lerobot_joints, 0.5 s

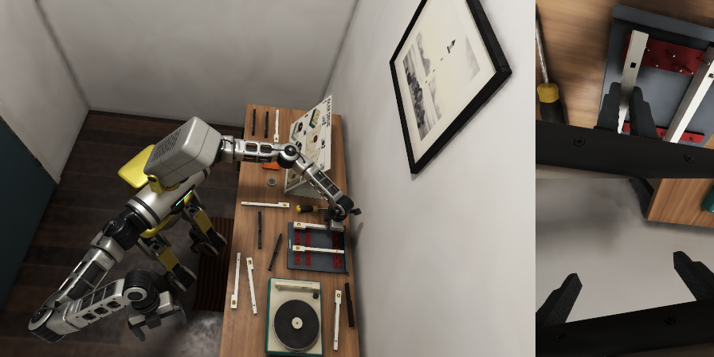R joints 114 77 -73 125 -86 111 -101, 357 -343 315, 40 -15 -91, 53 84 9, 110. L joints 88 40 -95 50 -87 83 42, 578 370 69, 1 0 -100, 54 -84 1, 12. Torso joints 385. Base. Camera 581 -343 1404, -23 47 -85, 80 59 11
{"right_j1.pos": 114.4, "right_j2.pos": 77.5, "right_j3.pos": -73.5, "right_j4.pos": 125.3, "right_j5.pos": -85.9, "right_j6.pos": 110.5, "right_j7.pos": -101.5, "right_grip.pos": 100, "left_j1.pos": 87.6, "left_j2.pos": 40.2, "left_j3.pos": -95.0, "left_j4.pos": 50.0, "left_j5.pos": -87.2, "left_j6.pos": 83.2, "left_j7.pos": 42.3, "left_grip.pos": 11, "t1.pos": 385.4, "forward.pos": 0.0, "left.pos": 0.0, "turn_left.pos": 0.0}

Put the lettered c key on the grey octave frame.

{"right_j1.pos": 114.4, "right_j2.pos": 77.5, "right_j3.pos": -73.5, "right_j4.pos": 125.4, "right_j5.pos": -85.8, "right_j6.pos": 110.6, "right_j7.pos": -101.4, "right_grip.pos": 100, "left_j1.pos": 85.2, "left_j2.pos": 39.6, "left_j3.pos": -95.1, "left_j4.pos": 48.6, "left_j5.pos": -87.3, "left_j6.pos": 81.2, "left_j7.pos": 41.7, "left_grip.pos": 0, "t1.pos": 385.3, "forward.pos": 0.0, "left.pos": 0.0, "turn_left.pos": 0.0}
